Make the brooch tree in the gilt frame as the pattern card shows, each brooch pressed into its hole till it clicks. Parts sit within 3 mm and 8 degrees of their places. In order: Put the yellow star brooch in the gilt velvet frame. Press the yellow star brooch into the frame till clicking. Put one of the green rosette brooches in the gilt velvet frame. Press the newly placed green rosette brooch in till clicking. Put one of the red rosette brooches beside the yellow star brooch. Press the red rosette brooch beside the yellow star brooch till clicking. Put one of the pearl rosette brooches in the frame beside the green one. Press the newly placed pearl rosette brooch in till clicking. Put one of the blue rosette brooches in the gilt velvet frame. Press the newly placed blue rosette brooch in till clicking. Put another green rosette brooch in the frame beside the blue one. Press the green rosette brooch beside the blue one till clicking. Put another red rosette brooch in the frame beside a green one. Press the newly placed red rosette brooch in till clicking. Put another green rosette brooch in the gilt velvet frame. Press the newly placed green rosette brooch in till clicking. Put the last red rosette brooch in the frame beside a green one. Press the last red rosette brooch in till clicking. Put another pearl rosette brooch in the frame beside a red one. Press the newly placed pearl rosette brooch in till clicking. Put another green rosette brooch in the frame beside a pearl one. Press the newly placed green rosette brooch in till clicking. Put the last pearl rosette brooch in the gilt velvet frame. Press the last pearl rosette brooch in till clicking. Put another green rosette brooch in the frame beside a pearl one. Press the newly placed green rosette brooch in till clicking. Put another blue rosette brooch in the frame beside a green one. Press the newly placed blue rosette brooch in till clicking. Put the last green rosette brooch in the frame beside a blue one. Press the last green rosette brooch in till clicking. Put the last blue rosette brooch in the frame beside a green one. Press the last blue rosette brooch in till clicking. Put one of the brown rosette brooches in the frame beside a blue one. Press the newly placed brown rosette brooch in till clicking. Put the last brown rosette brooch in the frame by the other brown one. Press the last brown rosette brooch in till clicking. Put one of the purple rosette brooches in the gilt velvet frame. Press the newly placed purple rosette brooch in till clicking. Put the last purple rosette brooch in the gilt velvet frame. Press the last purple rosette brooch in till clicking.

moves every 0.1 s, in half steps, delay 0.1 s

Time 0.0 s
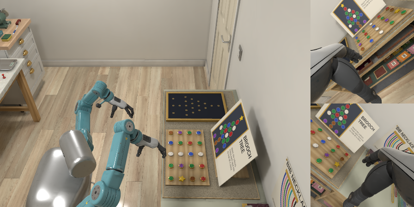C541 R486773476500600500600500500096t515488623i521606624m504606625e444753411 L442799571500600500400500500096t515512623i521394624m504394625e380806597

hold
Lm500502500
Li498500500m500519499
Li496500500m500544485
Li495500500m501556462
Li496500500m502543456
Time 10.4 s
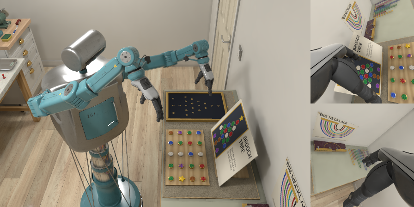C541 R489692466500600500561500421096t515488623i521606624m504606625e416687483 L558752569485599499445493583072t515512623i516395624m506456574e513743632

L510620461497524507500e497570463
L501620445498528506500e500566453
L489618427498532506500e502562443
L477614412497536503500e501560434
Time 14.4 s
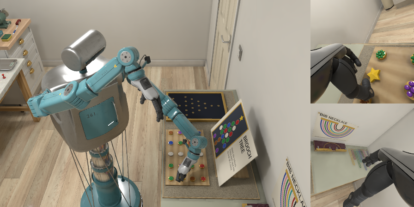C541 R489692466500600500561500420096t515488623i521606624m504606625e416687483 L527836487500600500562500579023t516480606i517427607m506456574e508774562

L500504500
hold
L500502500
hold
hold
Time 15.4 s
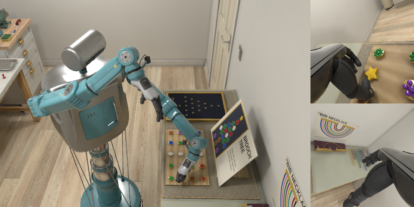C541 R489692466500600500561500420096t515488623i521606624m504606625e416687483 L527838488500600500562500579023t516479606i517427607m506456574e507774562

L499512504
L499510502500498500500
L499510502
L500512500
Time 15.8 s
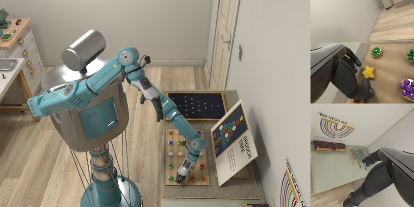C541 R489692466500600500561500420096t515488623i521606624m504606625e416687483 L527840488500600500561500579023t516479606i517427607m506456574e507775562

L500512500
L500512500
L500512500
L500510500
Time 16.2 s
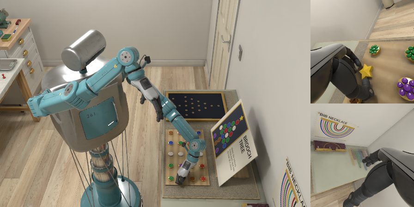C541 R489692466500600500561500420096t515488623i521606624m504606625e416687483 L527843489500600500561500579023t516479606i517427607m506456574e506775561

L500510500
L501510498
L500510500
L500500500i500499501
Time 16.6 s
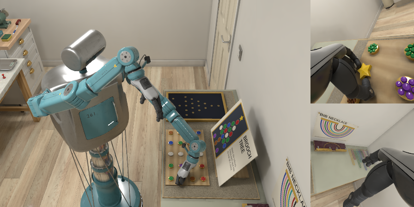C541 R489692466500600500561500420096t515488623i521606624m504606625e416687483 L527844488500600500561500579023t516480606i517428607m506456574e506775560

hold
Li500499501
hold
Li499498501
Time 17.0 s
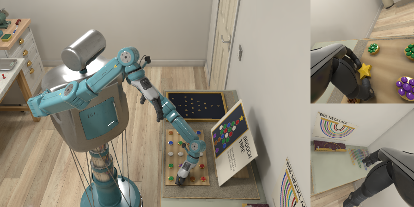C541 R489693466500600500561500420096t515488623i521606624m504606625e416687483 L527844488500600500561500579023t516480606i517427607m506456574e506775560

hold
Lt501495500i500504501
L500502500
Li501505500
Lt500497500i501505500
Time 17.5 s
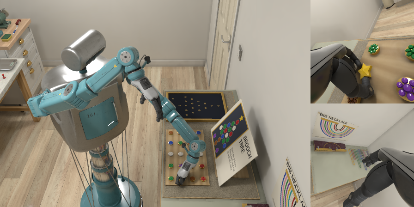C541 R489692466500600500561500420096t515488623i521606624m504606625e416687483 L527844488500600500561500579018t517476606i517430608m506456574e506775560

Li501505500
Li500505500
Lt500498500i500505500
Lt500497500i500505500
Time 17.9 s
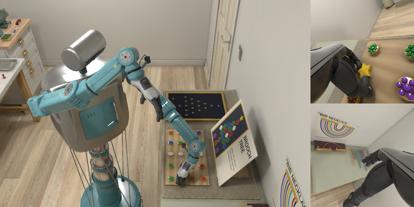C541 R489692466500600500561500420096t515488623i521606624m504606625e416687483 L527844488500600500561500579013t517473607i518435608m506456574e506775560

Lt501497500i501505500
Lt500501500i500501500
Lt500499499i500502499m500500499
Lt500497498i500504498m500500497
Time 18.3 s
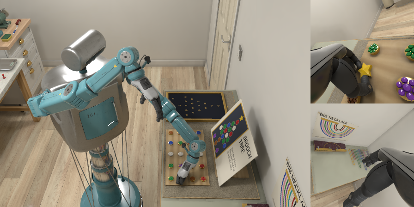C541 R489692466500600500561500420096t515488623i521606624m504606625e416687483 L527844488500600500561500579011t517472607i518437608m506456574e506775560

Lt501495498i501505498
Lm500500497
L500502500t501495498i501506498m500500497
Lm500500497
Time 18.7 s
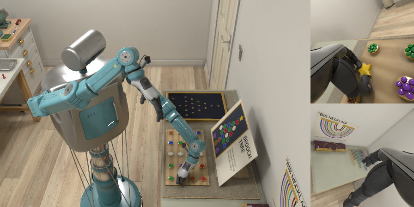C541 R489692466500600500561500420096t515488623i521606624m504606625e416687483 L527844488500600500561500579009t517471606i518437607m506456571e506775560

Lt500495498m500500497
Lm500500497
hold
Lm500500497
hold
